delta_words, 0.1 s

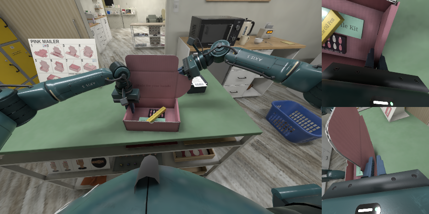R 43 243 441, -84 53 7, 7 -2 100, 9. L -151 393 376, 0 100 1, -100 0 2, 9. Base. Head -5 44. Camera 1289, 0 70 72, 100 0 0

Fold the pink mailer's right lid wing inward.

R right 32 down 3 away 30 tipnear 3 cw 10 open 40 L right 0 tipaway 0 close 9 B500500500 E501500
